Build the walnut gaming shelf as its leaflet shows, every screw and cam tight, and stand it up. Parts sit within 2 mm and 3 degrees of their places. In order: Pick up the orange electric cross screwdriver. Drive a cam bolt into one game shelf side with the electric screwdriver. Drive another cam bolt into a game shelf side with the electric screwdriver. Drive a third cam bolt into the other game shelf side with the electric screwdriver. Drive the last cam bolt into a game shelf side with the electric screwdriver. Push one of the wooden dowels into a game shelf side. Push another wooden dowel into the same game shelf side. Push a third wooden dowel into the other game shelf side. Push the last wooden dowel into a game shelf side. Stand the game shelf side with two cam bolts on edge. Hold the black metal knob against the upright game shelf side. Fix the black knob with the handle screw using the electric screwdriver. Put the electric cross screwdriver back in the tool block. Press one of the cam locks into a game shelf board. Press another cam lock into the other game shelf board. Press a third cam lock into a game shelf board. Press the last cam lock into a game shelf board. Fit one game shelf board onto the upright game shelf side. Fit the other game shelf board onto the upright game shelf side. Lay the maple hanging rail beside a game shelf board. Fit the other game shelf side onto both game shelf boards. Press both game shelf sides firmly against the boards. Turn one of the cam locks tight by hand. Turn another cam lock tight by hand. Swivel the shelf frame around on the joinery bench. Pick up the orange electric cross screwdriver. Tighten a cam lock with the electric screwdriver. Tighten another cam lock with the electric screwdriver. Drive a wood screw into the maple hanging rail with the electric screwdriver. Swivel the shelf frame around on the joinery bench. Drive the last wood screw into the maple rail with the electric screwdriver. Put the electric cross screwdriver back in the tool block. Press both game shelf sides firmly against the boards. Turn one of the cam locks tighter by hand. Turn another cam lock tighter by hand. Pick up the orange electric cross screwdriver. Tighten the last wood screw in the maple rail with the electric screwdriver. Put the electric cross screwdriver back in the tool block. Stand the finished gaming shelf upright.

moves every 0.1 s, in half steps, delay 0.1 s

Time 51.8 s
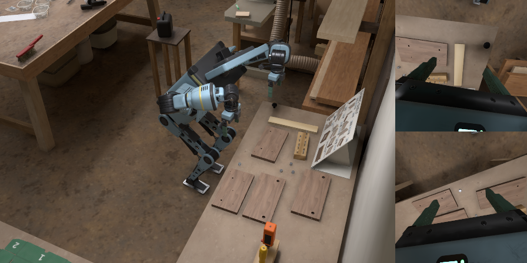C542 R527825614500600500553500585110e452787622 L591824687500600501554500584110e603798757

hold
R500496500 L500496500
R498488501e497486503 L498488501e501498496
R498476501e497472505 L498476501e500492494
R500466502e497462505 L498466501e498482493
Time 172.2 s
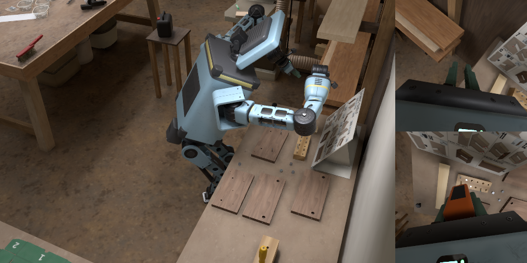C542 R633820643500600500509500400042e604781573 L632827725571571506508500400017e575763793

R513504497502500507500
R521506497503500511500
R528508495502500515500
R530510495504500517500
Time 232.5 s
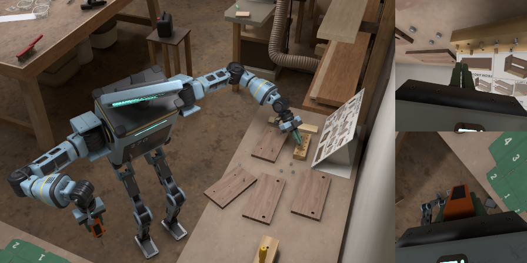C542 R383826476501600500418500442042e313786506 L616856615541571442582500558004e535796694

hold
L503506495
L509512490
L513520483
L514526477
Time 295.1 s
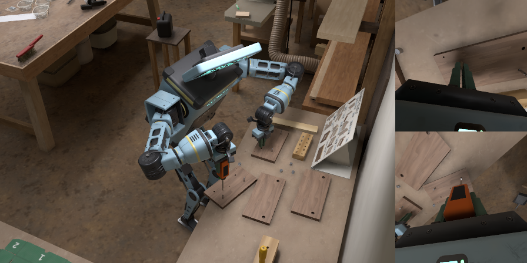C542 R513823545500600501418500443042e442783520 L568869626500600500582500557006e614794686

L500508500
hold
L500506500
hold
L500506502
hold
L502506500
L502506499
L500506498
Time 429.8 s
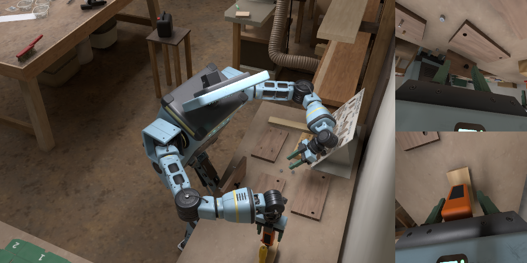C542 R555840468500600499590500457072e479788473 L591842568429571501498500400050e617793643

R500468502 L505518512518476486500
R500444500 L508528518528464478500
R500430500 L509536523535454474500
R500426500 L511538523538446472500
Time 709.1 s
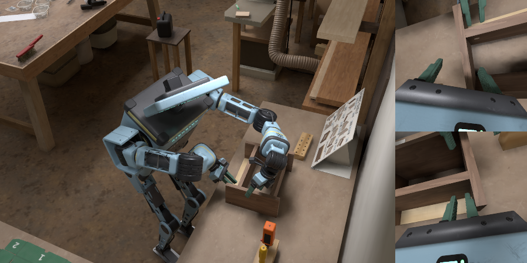C542 R526854548565571473462500408020e480770502 L545842528461592499569530566084e566805605

R496422501e471438499 L501458502
R493412502 L500482500
R490408506 L500494500
R490424508
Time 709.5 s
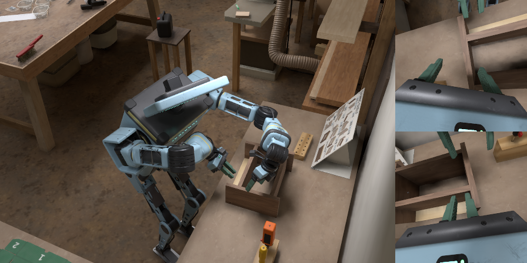C542 R525833549565571473462500408020e471753501 L545834528460592499569530566084e567800604

R494446507
R497472503
hold
hold
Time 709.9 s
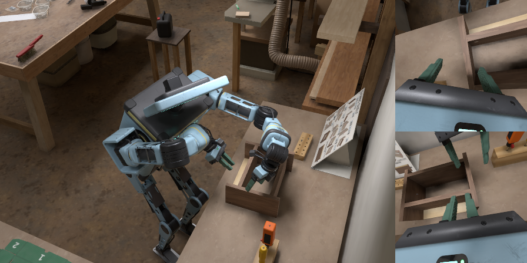C542 R524825549565571473462500408020e468748501 L545834528460592499569530566084e567800604

hold
B500502500
B499505500
B497510500
B495516500
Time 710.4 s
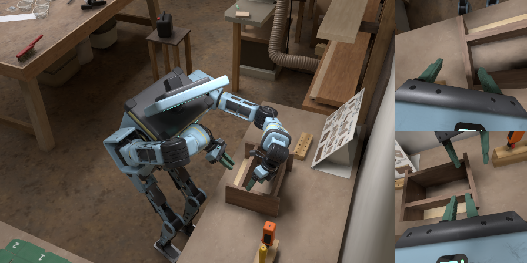C542 R525826551565571473462501408020e469748503 L546834530460592499569530566084e568800606

B494521499
B494525499
B493528499
B492531499
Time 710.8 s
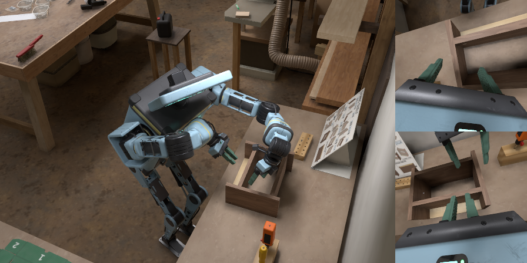C542 R529826560565571473461501408020e472748509 L550834539460592499569530566084e571800613

B491534499
B490535499
B490536498
B490536498
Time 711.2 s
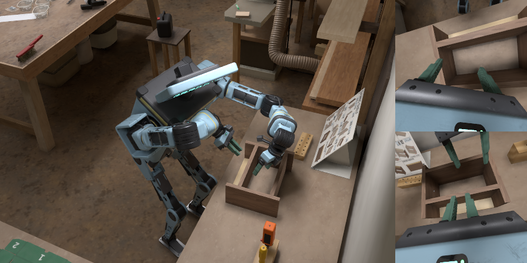C542 R536826575565571473461500408020e480748527 L557834554460592499569530565084e579800630

B491535499
B491533499
B492531499
B493527499
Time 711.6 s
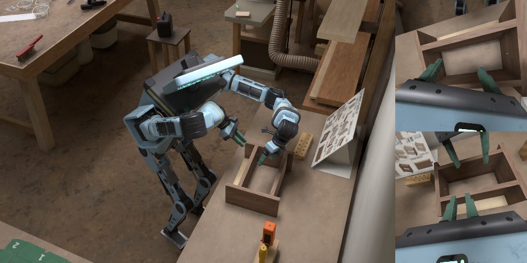C542 R542826589565571472461500408020e486748541 L563834568460592499570530565084e585800643

B494524499
B494519499
B496514500
B497509500
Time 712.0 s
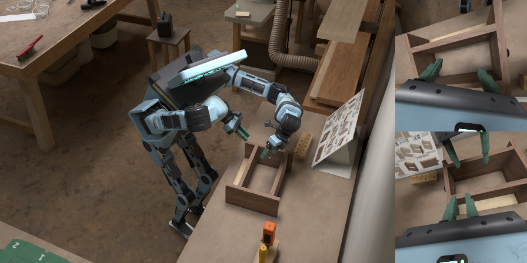C542 R546826597565571472460500408020e489748548 L567834575460592500570530565084e589800650

B499505500
hold
hold
hold
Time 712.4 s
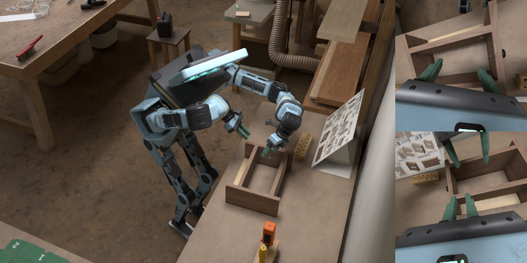C542 R547826598565571472460500408020e490748550 L568834577460592500570530565084e590800653

hold
hold
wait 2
R503530505 L505500512509488496500
R506560510 L510502527518474492500
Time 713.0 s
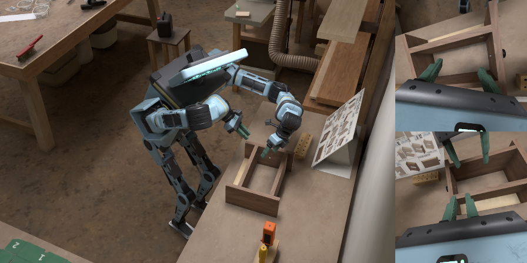C542 R547826598565571472460500408020e490748550 L568834577460592500570530565084e590800652

R506570510 L516502543528460488500e515478522
R506560508 L519502554537450484500e516464527
R502536507 L520500559539444483500e516454527
L520500559539444483500e513452524
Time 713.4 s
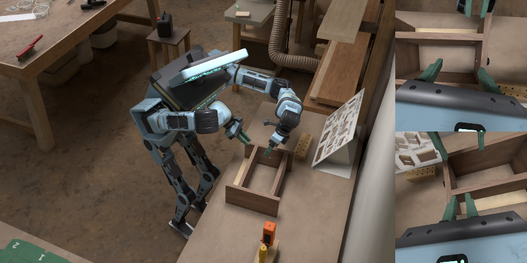C542 R548840600565571472461500408020e499758553 L571835587469594511545505589084e594793658

R498502500 L518500558539446485500e509452521
L516498553536450486500e506460518
L513500540528462488500e503472511
L508498525518476492500e500470508
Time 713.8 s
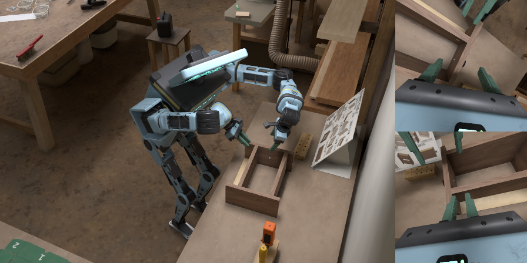C542 R548841600565571472461500408020e499758553 L575835598473593524511478597084e595786662

L503500511
hold
L500502500500500500500
hold
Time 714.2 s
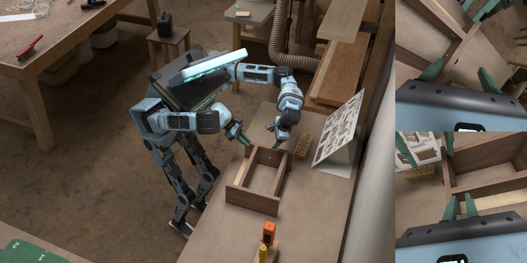C542 R548841600565571472461500408020e499758553 L576835601474592529499470595084e595782663

hold
L500512500
L500528500
L500546502
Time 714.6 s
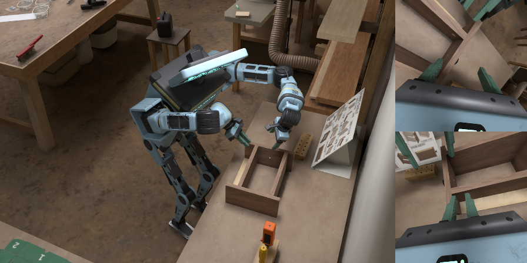C542 R548841600565571472461500408020e499758553 L576836601474592529499470595084e595783663

L500558502
L498560500
L498556500
L498542500
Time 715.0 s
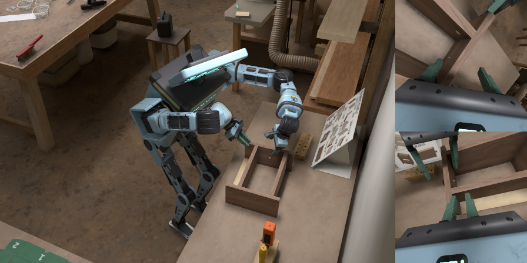C542 R548841600565571472461500408020e499758553 L576850601474592529499470595084e595791663

L500526500
Le500498500
L500502500
hold
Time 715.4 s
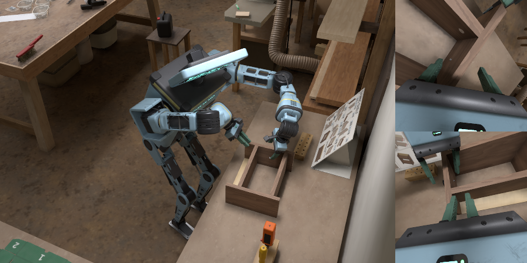C542 R548841600565571472461500408020e499758553 L576853602474592529499470595084e595792663

hold
hold
R502512499 L488498507502498507500
R503524497 L473496516505498512500
R505540495500498500500 L457494524508496516500
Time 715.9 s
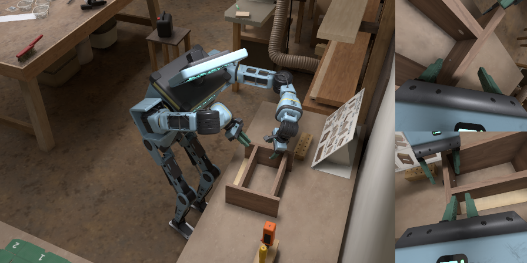C542 R548842600565571472460500408020e499759553 L574853602472591529499469595084e595792663

R508552494 L446492528507496520500
R507552496 L453496523504498516500
R507542496 L465498516
R507532496 L475498510501500502500
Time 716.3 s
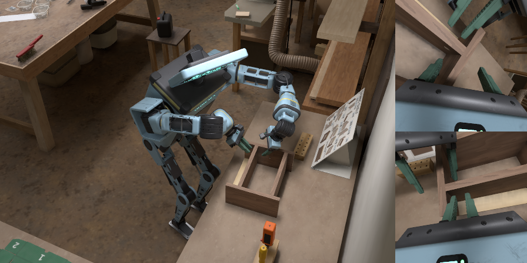C542 R549852599565571473461500408020e503766553 L565852608460586533501465594084e596795666

R505526497 L484500506
R504518499
R504510499
L500500500
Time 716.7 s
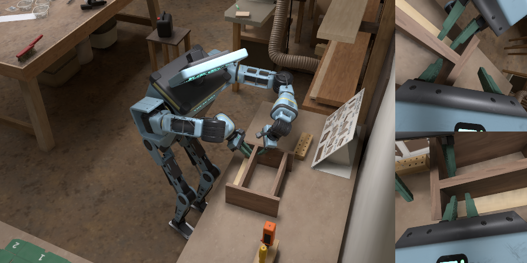C542 R551858598565571473461500408020e504771554 L561852609459585533502464593084e597795667

hold
hold
R502500499 L498500501
R507500498 L493498502
R510500494 L491498504e501492502
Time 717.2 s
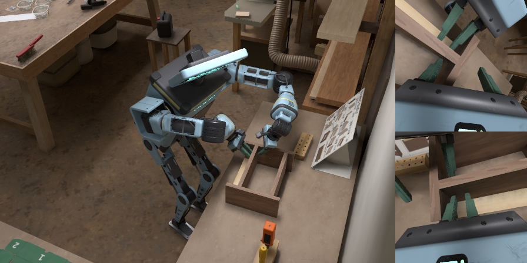C542 R551858598565571473461500408020e504771554 L561852609459585533502464593084e597795667

R512500495 L486498505
R518498492 L482498508
R526496488499500498500 L477498511
R531496485 L473500510
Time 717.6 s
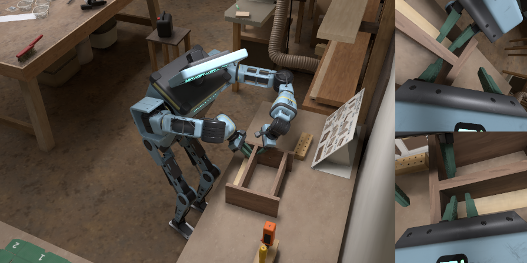C542 R551859598564572474462500407020e504771553 L560851610460586532499465594084e597794668

R535494482 L468500511
R538494481 L466500512
L466500512
hold
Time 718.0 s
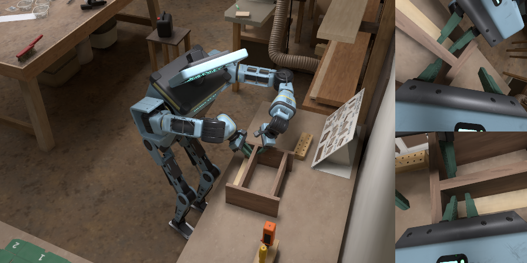C542 R552859598563574475463500407020e504771553 L559851610462588530494466594086e597793669

hold
hold
R534492480 L470500511
R529492483 L475500510
R520494486 L480500507
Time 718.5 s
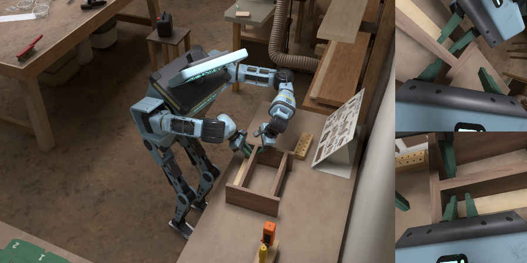C542 R552859598563574475462500407020e504771553 L559851610463588529493466594086e597793669

R513496489 L486498505
R506498493 L493498502503512511500
R499498498 L500500500
R496500501 L505500497
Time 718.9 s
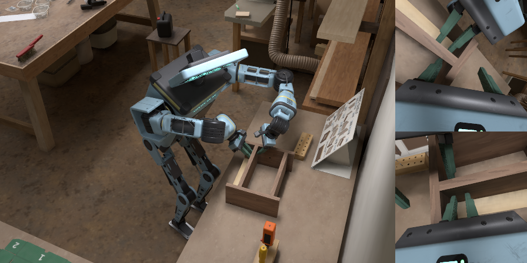C542 R552858598564572474462500407020e504771553 L560851610461587531497465594085e597794668

R495500503 L507504496
R495500503 L505506497
L502508499
R500500500
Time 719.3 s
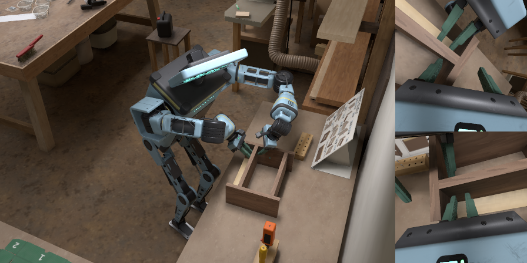C542 R551858598565571473462500408020e504771553 L561852609460585533501464593084e597795667

hold
hold
hold
R502500499 L496500501
R507500498 L489498503
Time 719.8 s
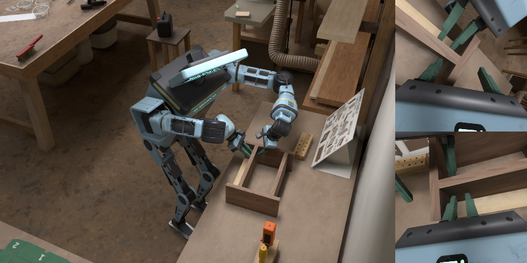C542 R551858598565571473462500408020e504771553 L561852609460585533501464593084e597795666

R511500497 L486498507
R514500495 L482496508
R521498491 L477496509
R528496486e498494500 L472496512
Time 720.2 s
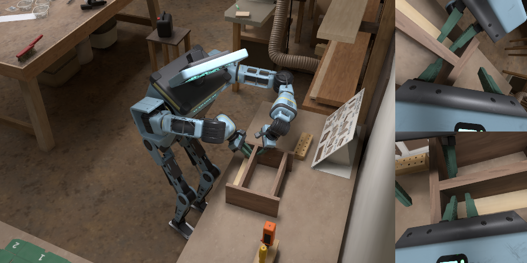C542 R551858598565572474462500407020e504771553 L560852609461586532499465593085e597795667

R533494483e498492500 L468496513
R538494481 L464498514
R540496479 L462500513
R541492477 L461500515
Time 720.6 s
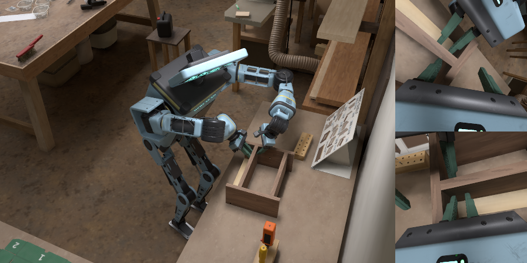C542 R552859598563574475463500407020e504770553 L559851610463588529493466594086e597793669

hold
R541492477
hold
hold
R536492478 L466500512
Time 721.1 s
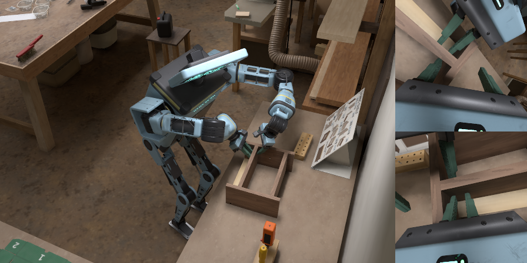C542 R552859598562574475463500407020e504770553 L559851610464589529492466594087e597793669

R532492481 L470500511
R522494485 L478500507
R515494489 L486500505
R506496493 L493498502
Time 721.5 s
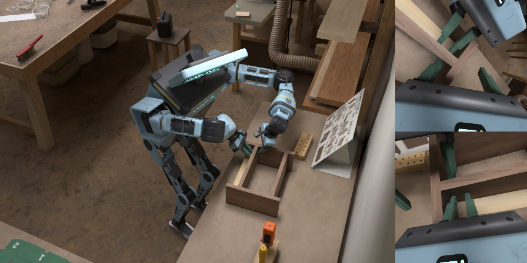C542 R552858598564573474462500407020e504770553 L559851609462587530495465594085e597794668

R499498498 L500500500
R496500501 L505502497
R493500502 L505504495
L505506497
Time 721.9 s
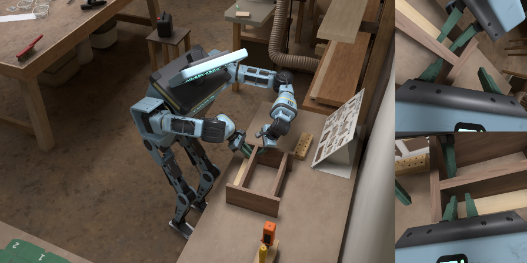C542 R551858598565571473462500408020e504771554 L560851609460585533500464593084e597795666

L502508499
hold
hold
hold
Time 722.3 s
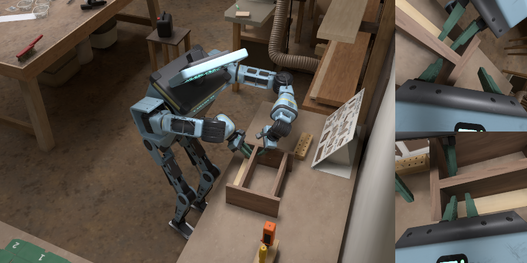C542 R551858598565571473462500408020e504771554 L561852609460585533501464593084e596796666

R502500499 L494500500e500492500
R507500498 L489500501
R511500497 L487498503
R514500495 L482498506
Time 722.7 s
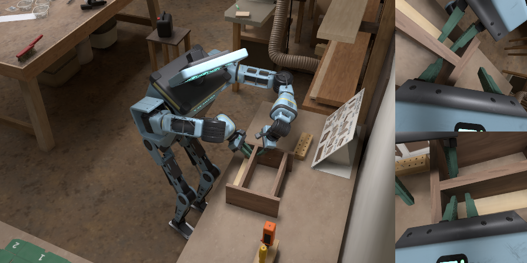C542 R552858598565571473462500407020e504771554 L560852609460585533500464593084e596794666

R521498491 L477496509
R526496486 L470496511
R533494483 L466494512
R538494481 L462494513
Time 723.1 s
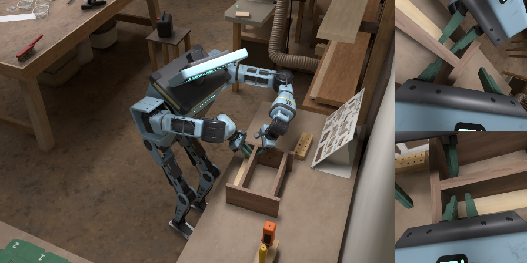C542 R552859598563573475463500407020e504771553 L559852609462587531495465594086e597794667

R541494477 L461494515
R543492476 L461496515
L461498515502516515507
hold
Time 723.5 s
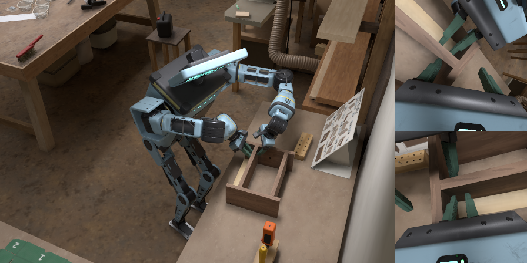C542 R552859598562574475463500407020e504771553 L559851609464589529491466594087e597793668

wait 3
L459500515
L459502515
L459504515
L459508515
